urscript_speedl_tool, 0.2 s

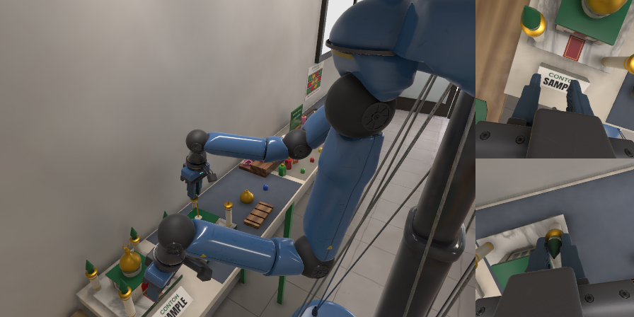R -162 643 864, -14 98 10, 59 0 81, 19. L -195 632 466, -32 94 14, 41 0 91, 37. Base. Camera 754, 0 50 86, 100 1 0

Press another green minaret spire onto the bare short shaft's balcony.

speedl(in_tool([-0.005, 0.004, 0.021, 0.00, 0.00, 0.00]), a=5) # right
rq_move(255) # right
speedl(in_tool([0.000, 0.000, 0.000, 0.00, 0.00, 0.00]), a=5) # left
rq_move(155) # left
set_base([0.000, 0.000, 0.00])
